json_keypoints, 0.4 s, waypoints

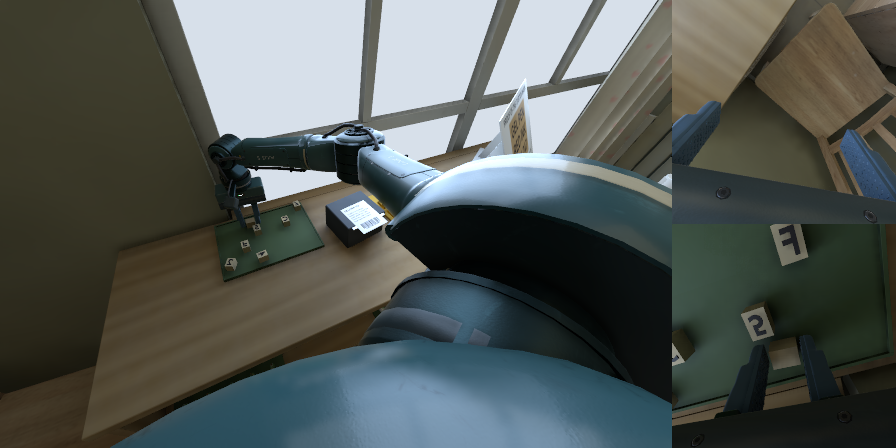R 585 -287 809, 0 1 -100, 49 87 1, 30. L 549 172 1050, 0 0 -100, 0 100 0, 110. Base. Head -50 45. Camera 82 -62 1292, 46 -54 -71, -76 -65 0
{"right": {"points": [584.8, -287.4, 929.1, 573.0, -308.3, 808.9, 597.5, -264.8, 809.3]}, "left": {"points": [549.2, 172.0, 1169.7, 549.1, 236.9, 1049.6, 549.2, 106.9, 1049.7]}, "base": [0.0, 0.0, 0.000], "head": [-0.866, 0.785]}

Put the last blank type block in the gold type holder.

{"right": {"points": [584.8, -287.5, 931.6, 580.3, -295.3, 811.5, 590.2, -277.8, 811.7]}, "base": [-0.2, -0.1, 0.000]}
